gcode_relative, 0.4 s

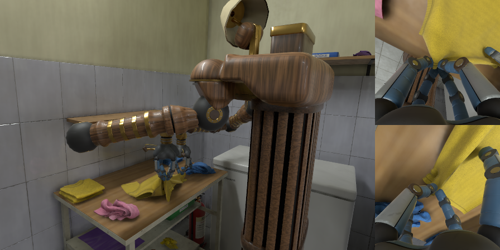R 512 -154 58, 0 0 -100, 100 -1 0, 0, tips 0 -13 181, 116 0 177, 1 5 180, -116 0 177. L 417 89 130, -1 0 -100, 97 -22 0, 1, tips 0 11 177, 15 -1 180, -2 -9 179, -11 2 177. Base. Camera -290 898 592, 57 -80 -17, -81 -59 3

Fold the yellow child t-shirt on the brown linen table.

T1 G91 G1 X4.2 Y-0.3 Z-3.2
T2 G91 G1 X6.9 Y2.4 Z-14.0 A0.0 B0.0 C0.0 S0.0
T2 M100 (thumb) 0.0 4.0 2.9
T2 M100 (index) 6.2 0.4 4.6
T2 M100 (middle) -0.6 -7.3 5.2
T2 M100 (ring) -5.2 -0.1 4.0
